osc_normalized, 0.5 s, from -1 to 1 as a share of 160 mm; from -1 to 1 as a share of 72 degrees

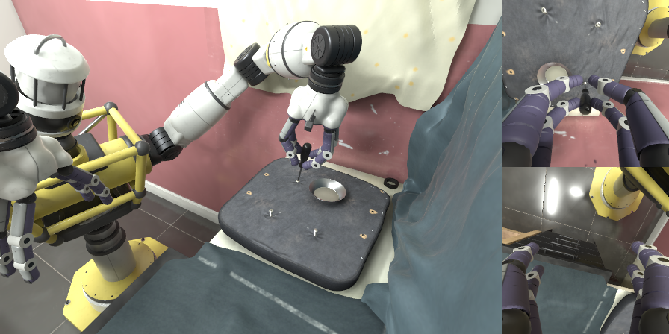R 478 -83 182, 0 0 -100, -58 81 0, 202, tips 29 -117 235, 29 116 235, -29 116 235, -29 -116 235. L 668 557 209, -17 5 -98, -88 -45 13, 11, tips 29 19 235, 29 -18 235, -29 -22 234, -29 23 234. Camera 1106 -31 672, -62 53 -58, 65 76 0

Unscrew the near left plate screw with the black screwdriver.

[0.000, 0.002, 0.000, 0.000, 0.000, 0.000, -1.00, 0.000, 0.000, 0.000, 0.000, 0.000, 0.000, 0.000, 0.000, 0.000, 0.000, 0.000, 0.000, 0.029, 0.028, -0.008, 0.034, -0.017, 0.163, 0.88, 0.000, 0.000, 0.000, 0.000, 0.000, 0.000, 0.000, 0.000, 0.000, 0.000, 0.000, 0.007]
